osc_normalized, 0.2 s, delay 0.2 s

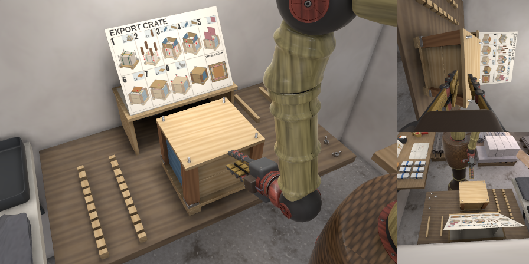R 491 -1 247, 87 -25 -42, 41 -12 91, 26. Base. Camera 86 478 917, 57 -48 -67, -67 -75 -3

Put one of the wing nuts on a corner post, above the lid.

[0.002, -0.001, 0.146, 0.000, 0.000, 0.000, 0.60, 0.000, 0.000, 0.000]
